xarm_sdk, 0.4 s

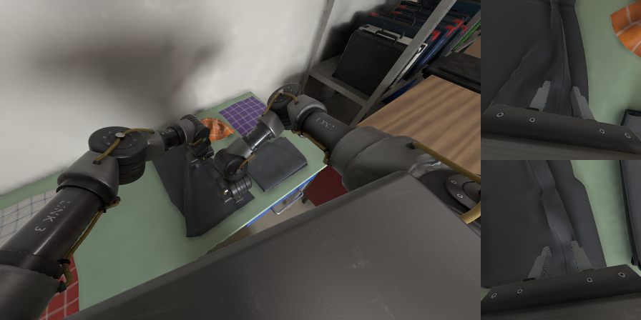R 392 -95 834, 25 5 -97, 21 -98 1, 40. L 602 -20 834, 26 6 -97, 21 -98 0, 41. Base. Head -22 56. Camera 116 -27 1517, 52 -21 -83, -37 -93 0
right.set_servo_cartesian([392.0, -95.4, 833.7, 179.6, -14.9, 12.4])
right.set_gripper_position(310)
left.set_servo_cartesian([601.9, -20.1, 833.6, 180.0, -15.2, 12.4])
left.set_gripper_position(315)
base.move(0.0, 0.0, 0.0)
head.move(-21.9, 55.9)

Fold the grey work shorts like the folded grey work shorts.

right.set_servo_cartesian([392.3, -95.4, 831.5, 179.6, -14.9, 12.4])
left.set_servo_cartesian([602.7, -19.9, 831.3, 180.0, -15.2, 12.4])
